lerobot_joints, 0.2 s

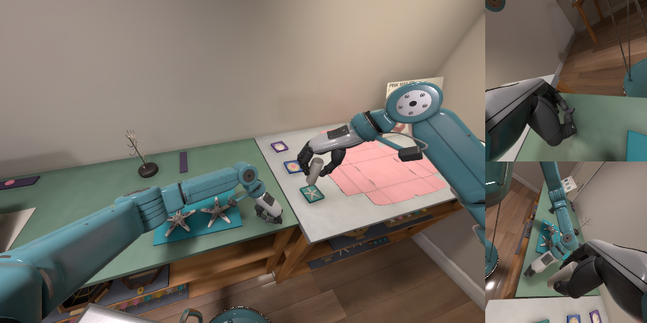R joints 71 36 -44 101 91 -89 -29, 478 -123 250, 0 0 -100, 9 100 0, 21, tips 15 27 124, 21 64 125, 4 62 125. L joints 58 12 -69 72 81 -65 -59, 448 -28 -4, 1 0 -100, 27 96 0, 1, tips 17 -34 106, 19 -57 108, 7 -43 68. Torso joints 291. Base. Head 10 44. Camera 155 14 569, 71 13 -70, 18 -98 0
{"right_j1.pos": 70.7, "right_j2.pos": 35.7, "right_j3.pos": -44.0, "right_j4.pos": 100.7, "right_j5.pos": 90.6, "right_j6.pos": -88.9, "right_j7.pos": -28.6, "right_grip.pos": 22, "right_thumb_x.pos": 15.4, "right_thumb_y.pos": 27.3, "right_thumb_z.pos": 124.2, "right_index_x.pos": 21.0, "right_index_y.pos": 63.5, "right_index_z.pos": 125.4, "right_middle_x.pos": 4.4, "right_middle_y.pos": 62.5, "right_middle_z.pos": 124.8, "left_j1.pos": 58.2, "left_j2.pos": 12.3, "left_j3.pos": -69.1, "left_j4.pos": 72.3, "left_j5.pos": 81.1, "left_j6.pos": -65.4, "left_j7.pos": -59.5, "left_grip.pos": 1, "left_thumb_x.pos": 17.4, "left_thumb_y.pos": -33.8, "left_thumb_z.pos": 106.3, "left_index_x.pos": 18.6, "left_index_y.pos": -56.8, "left_index_z.pos": 107.8, "left_middle_x.pos": 6.6, "left_middle_y.pos": -43.3, "left_middle_z.pos": 68.5, "t1.pos": 290.5, "forward.pos": 0.0, "left.pos": 0.0, "turn_left.pos": 0.0, "pan.pos": 10.1, "tilt.pos": 44.1}

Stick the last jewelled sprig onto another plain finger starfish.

{"right_j1.pos": 70.6, "right_j2.pos": 35.4, "right_j3.pos": -44.2, "right_j4.pos": 100.9, "right_j5.pos": 90.1, "right_j6.pos": -88.6, "right_j7.pos": -28.1, "right_grip.pos": 6, "right_thumb_x.pos": 16.4, "right_thumb_y.pos": 35.3, "right_thumb_z.pos": 122.6, "right_index_x.pos": 21.1, "right_index_y.pos": 57.2, "right_index_z.pos": 123.9, "right_middle_x.pos": 4.6, "right_middle_y.pos": 60.7, "right_middle_z.pos": 124.2, "left_j1.pos": 58.6, "left_j2.pos": 12.7, "left_j3.pos": -68.9, "left_j4.pos": 73.6, "left_j5.pos": 81.0, "left_j6.pos": -66.1, "left_j7.pos": -58.4, "left_grip.pos": 0, "left_thumb_x.pos": 18.2, "left_thumb_y.pos": -36.2, "left_thumb_z.pos": 105.6, "left_index_x.pos": 19.4, "left_index_y.pos": -54.1, "left_index_z.pos": 106.9, "left_middle_x.pos": 6.6, "left_middle_y.pos": -43.3, "left_middle_z.pos": 69.0, "t1.pos": 290.5, "forward.pos": 0.1, "left.pos": 0.0, "turn_left.pos": 0.0, "pan.pos": 10.1, "tilt.pos": 44.1}
